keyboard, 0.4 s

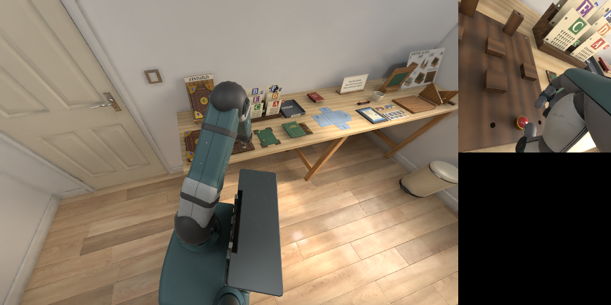R 100 733 635, -1 100 0, 38 1 93, 16, tips 17 25 106, 17 69 108, 6 44 74. Base. Head -82 52. Camera 774, 0 79 62, 100 0 0

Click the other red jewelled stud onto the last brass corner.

> f1 x1
